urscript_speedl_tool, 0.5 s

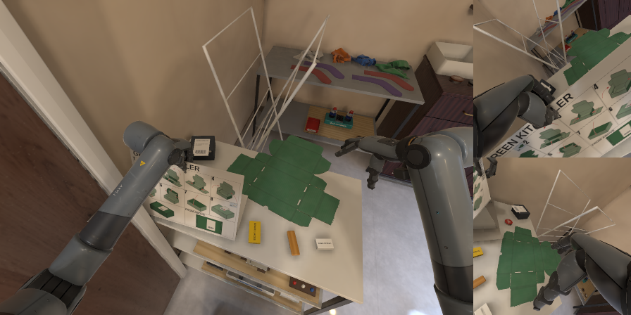R 333 458 366, -3 100 7, -38 -7 92, 96, tips 17 -13 122, 29 106 123, 6 107 125, -18 107 121. L -172 548 447, -1 100 -6, -36 -6 -93, 0, tips 17 -39 123, 24 -53 124, 6 -52 124, -13 -51 121. Base. Head 0 49. Camera 1619, 0 75 66, 100 0 0

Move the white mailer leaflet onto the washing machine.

speedl(in_tool([0.000, 0.000, 0.000, 0.00, 0.00, 0.00]), a=5) # right
rq_move(0) # right
set_thumb([0.000, 0.000, 0.000]) # right
set_index([0.000, 0.000, 0.000]) # right
set_middle([0.000, 0.000, 0.000]) # right
set_ring([0.000, 0.000, 0.000]) # right
speedl(in_tool([0.036, 0.040, -0.107, 0.25, 0.00, -0.01]), a=5) # left
rq_move(255) # left
set_thumb([0.000, 0.000, 0.000]) # left
set_index([0.000, 0.003, -0.002]) # left
set_middle([0.000, 0.000, 0.000]) # left
set_ring([0.000, 0.000, 0.000]) # left
set_base([0.000, 0.000, 0.000])
set_head([0.00, 0.00])
